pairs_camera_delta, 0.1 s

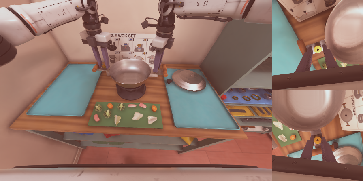R 114 -125 503, 0 64 77, 50 -66 56, 24. L -185 -147 523, -1 65 76, 96 23 -18, 34. Base. Head 0 50. Camera 494, 0 -64 -77

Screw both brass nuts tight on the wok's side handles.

R: position x=-1 y=+0 z=+0 rotation rx=+0.0 ry=-0.1 rz=-0.1 grip=+11 | L: position x=+0 y=-1 z=-1 rotation rx=+0.0 ry=-0.1 rz=-0.1 | base forward=+0 left=+0 turn_left=+0.0
